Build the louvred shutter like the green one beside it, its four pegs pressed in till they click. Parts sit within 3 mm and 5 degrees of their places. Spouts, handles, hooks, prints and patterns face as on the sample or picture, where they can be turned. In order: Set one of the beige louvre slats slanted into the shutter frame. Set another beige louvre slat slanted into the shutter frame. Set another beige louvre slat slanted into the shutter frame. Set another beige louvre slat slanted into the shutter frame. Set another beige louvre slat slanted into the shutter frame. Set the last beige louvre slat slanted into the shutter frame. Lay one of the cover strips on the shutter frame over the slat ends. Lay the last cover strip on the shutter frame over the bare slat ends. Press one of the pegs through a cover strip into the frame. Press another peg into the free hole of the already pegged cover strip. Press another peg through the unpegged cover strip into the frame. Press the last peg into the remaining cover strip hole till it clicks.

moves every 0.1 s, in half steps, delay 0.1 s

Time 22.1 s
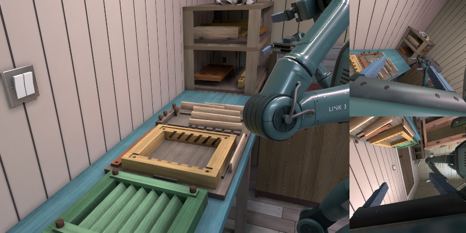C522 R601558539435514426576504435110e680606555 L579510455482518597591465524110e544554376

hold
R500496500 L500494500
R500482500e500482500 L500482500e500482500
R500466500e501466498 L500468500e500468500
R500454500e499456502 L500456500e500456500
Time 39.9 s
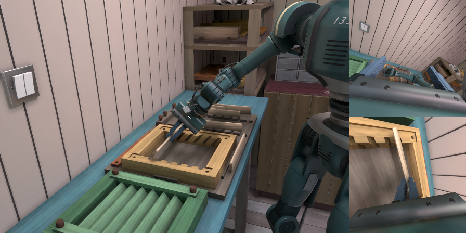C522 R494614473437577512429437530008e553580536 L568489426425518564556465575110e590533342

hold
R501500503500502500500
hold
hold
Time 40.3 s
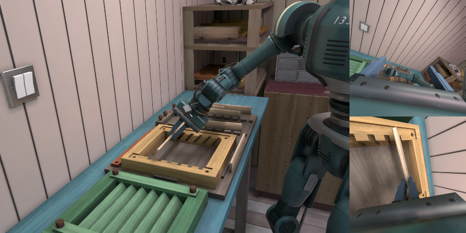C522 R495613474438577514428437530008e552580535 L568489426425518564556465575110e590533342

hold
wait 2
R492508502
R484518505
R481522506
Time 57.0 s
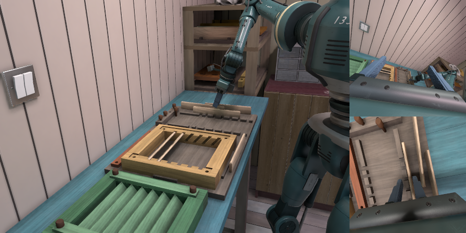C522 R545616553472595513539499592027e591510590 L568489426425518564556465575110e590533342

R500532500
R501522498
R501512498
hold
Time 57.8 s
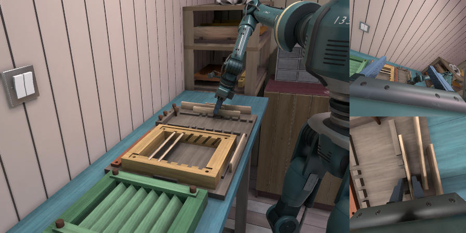C522 R545622553472595513539499592014e590519592 L568489426425518564556465575110e590533342

hold
hold
hold
R498494499
R498474499
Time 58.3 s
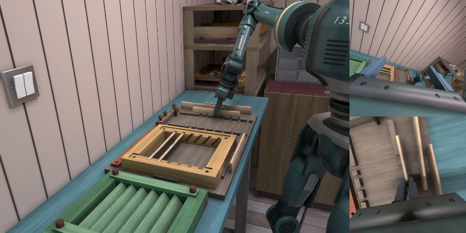C522 R545623553473595514540498592008e590518592 L568489426425518564556465575110e590533342

R497450496499498502500
R493428487502494501500
R490420476506488501500
R482444458512478504500
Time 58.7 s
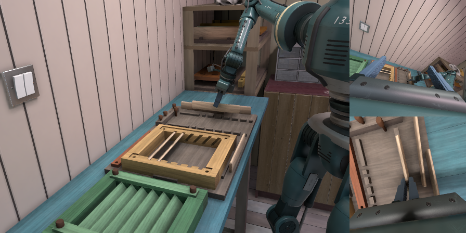C522 R544610551471595514537498593008e592507589 L568489426425518564556465575110e590533342

R475476441515470506500
R472496435514468508500
R472500435514468508500
R474500434517468507500
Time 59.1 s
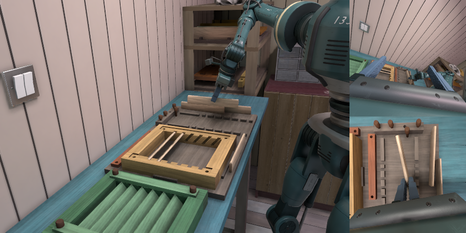C522 R539605539464592516515489598008e588529592 L568489426425518564556465575110e590533342

R474502434517468507500
R473502433517468507500
R474502431517468507500
R474500431517466507500
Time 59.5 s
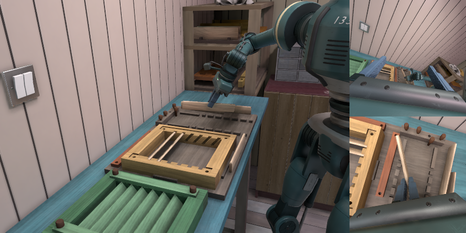C522 R533605524456588516491478597008e583563583 L568489426425518564556465575110e590533342

R474500431517466507500
R473500428515466506500
R473502428515466506500
R473502428514466508500
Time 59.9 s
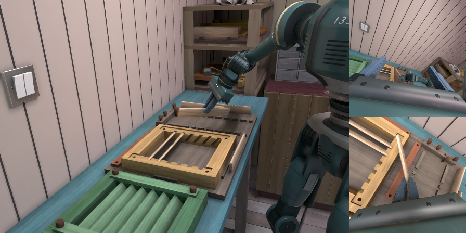C522 R527606509448584514468465588008e574575570 L568489426425518564556465575110e590533342

R474500431514468508500
R474500431515468506500
R475500429517466507500
R475500429517466507500
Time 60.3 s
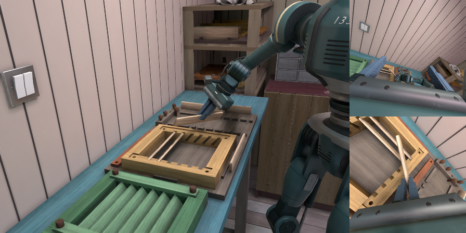C522 R521606494441580509449454573008e565580558 L568489426425518564556465575110e590533342

R475500429515466506500
R474500431515466506500
R476500430515466506500
R477504433514468508500
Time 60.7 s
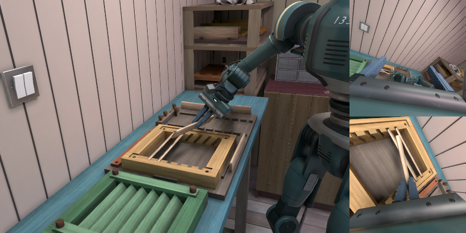C522 R515606478436576503435444551008e558580548 L568489426425518564556465575110e590533342

R479508438512470507500
R483518452510476503500
R489526467507484504500
R495522484504492502500
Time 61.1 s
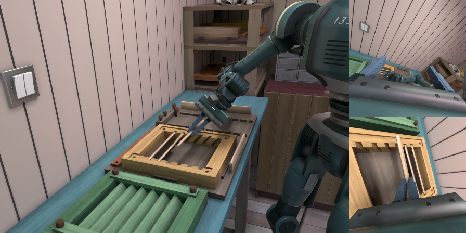C522 R510609466433574496429438532008e555580541 L568489426425518564556465575110e590533342

R498514495
hold
hold
hold
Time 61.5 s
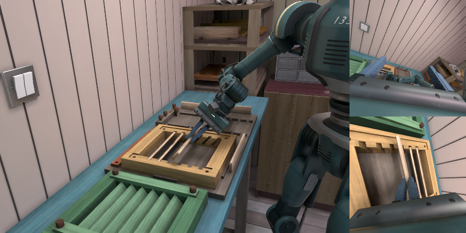C522 R510612465433574495428437530008e555581541 L568489426425518564556465575110e590533342

hold
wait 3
R494510503
R486520508503502499500
R484524509
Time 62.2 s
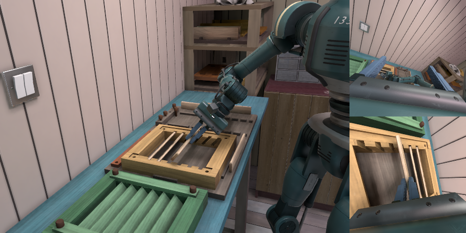C522 R508614466433574496428437530008e556581541 L568489426425518564556465575110e590533342

R483522507
R482524508
R482526508
R485524508
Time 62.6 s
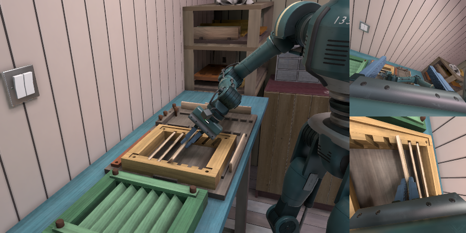C522 R505619467433574497429437530008e556581542 L568489426425518564556465575110e590533342

R485522508
R488518505
R494512503
R497506501
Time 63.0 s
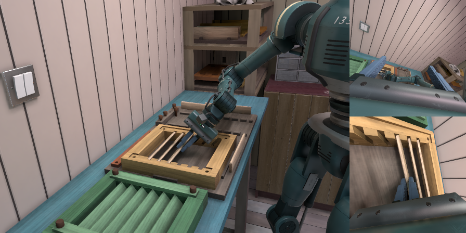C522 R502623469433574496429437530008e557582543 L568489426425518564556465575110e590533342

hold
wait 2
R503502499498500499510
R503502499498500499507
R500500500
